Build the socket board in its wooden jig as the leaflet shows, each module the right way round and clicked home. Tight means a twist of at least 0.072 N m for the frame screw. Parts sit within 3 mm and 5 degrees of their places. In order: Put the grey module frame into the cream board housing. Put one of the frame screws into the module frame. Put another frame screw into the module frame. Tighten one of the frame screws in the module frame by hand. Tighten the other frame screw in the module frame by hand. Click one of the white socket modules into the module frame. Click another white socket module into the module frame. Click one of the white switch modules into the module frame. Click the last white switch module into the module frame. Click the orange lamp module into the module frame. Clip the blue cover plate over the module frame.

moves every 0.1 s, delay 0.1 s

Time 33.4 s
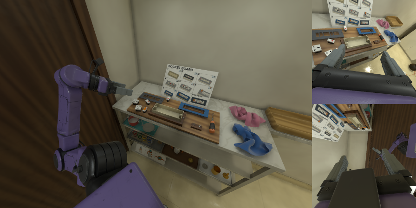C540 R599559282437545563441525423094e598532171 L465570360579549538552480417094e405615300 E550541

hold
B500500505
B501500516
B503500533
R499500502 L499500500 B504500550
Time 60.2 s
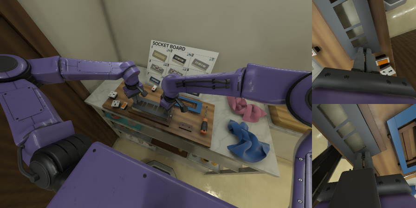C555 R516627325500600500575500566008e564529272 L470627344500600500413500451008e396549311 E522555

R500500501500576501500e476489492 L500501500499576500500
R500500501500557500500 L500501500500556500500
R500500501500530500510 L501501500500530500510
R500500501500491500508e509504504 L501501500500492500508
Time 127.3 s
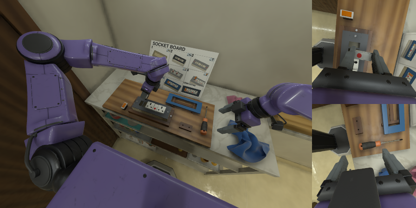C555 R570605300465593514539500592094e625546217 L482614345467593516540499592044e422540322 E522555

hold
hold
hold
hold
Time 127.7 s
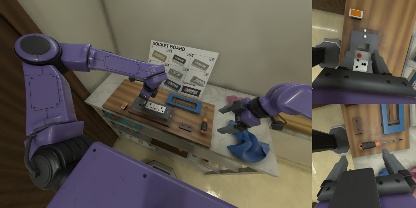C555 R570605300465593514539500592094e625546217 L481617340466593515539500592044e420541322 E522555

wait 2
L499502500499499500500
L499504499499499499500
L499506499
L499508500
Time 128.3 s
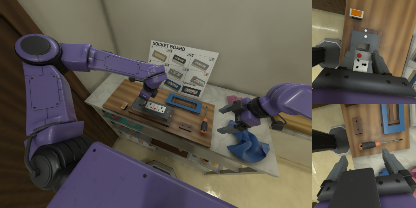C555 R570605300465593514539500592094e625546217 L480618340466593514538500592044e419542322 E522555

L500508500
L500508500
L500508500
L500508500
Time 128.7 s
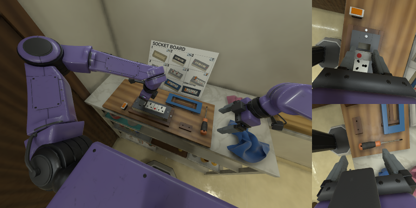C555 R570605300465593514539500592094e625546217 L480620340467593514538500593044e420543322 E522555

L500508500
L500508500
L500508500
L500509499
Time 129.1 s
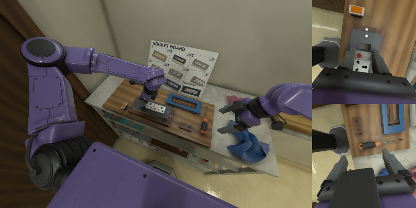C555 R570605300465593514539500592094e625546217 L480623340467593514538500593044e420544323 E522555

L500509499
L500510499
L500509500
L500510500
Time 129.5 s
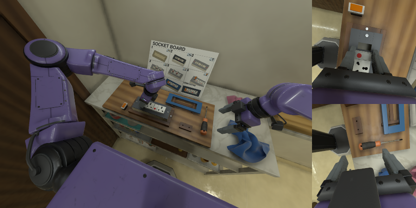C555 R570605300465593514539500592094e625546217 L480625340466593514538500593044e421545324 E522555

L500511500
L500513500
L500511500
L500500500
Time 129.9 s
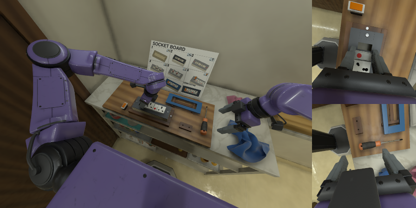C555 R570605300465593514539500592094e625546217 L480627340466593514538500593044e421546325 E522555

hold
hold
hold
hold
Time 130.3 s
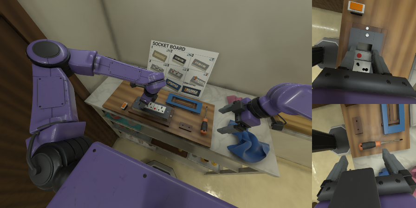C555 R570605300465593514539500592094e625546217 L480626340466593514538500593044e421546324 E522555

hold
L500501500499500500510
L500501500499500500508
hold
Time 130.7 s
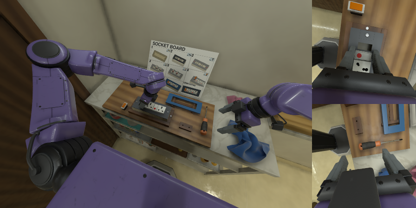C555 R570605300465593514539500592094e625546217 L480627340466593514538500593054e421546324 E522555

hold
L497494500
L491481500500500499500
L476473501
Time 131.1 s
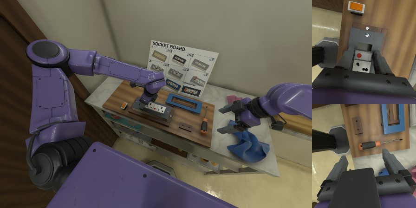C555 R570605300465593514539500592094e625546217 L480625340466593513538501593052e420545323 E522555

L454473503499500497500
L434484504499500497500
L421498505498500496500
L425514504498501496504
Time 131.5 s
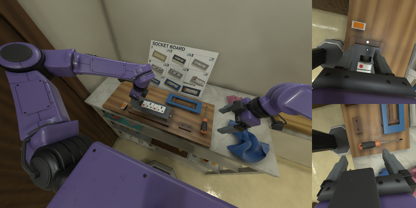C555 R570605300465593514539500592094e625546217 L466619341469594513538500592052e407544317 E522555

L442529502498501497500
L464533500
L482525500
L492514499
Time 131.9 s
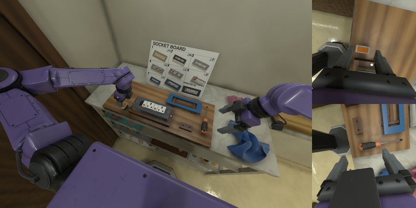C555 R570605300465593514539500592094e625546217 L449627342473596511539500592056e388557305 E522555

hold
hold
hold
hold
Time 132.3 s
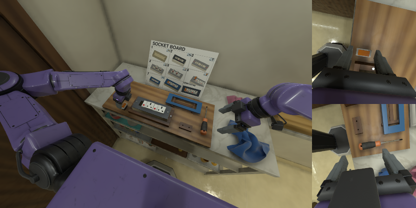C555 R570605300465593514539500592094e625546217 L448628342472595511539501592056e388557305 E522555

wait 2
L500502501
L500505502
L500512502501499499500
L501516502
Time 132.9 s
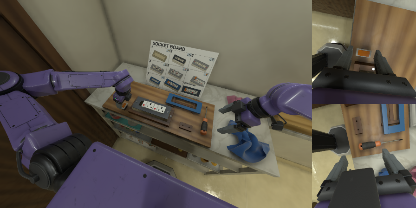C555 R570605300465593514539500592094e625546217 L448629342472595511539501592056e388557305 E522555

L501517501
L500513500500500500500
L500508500
hold
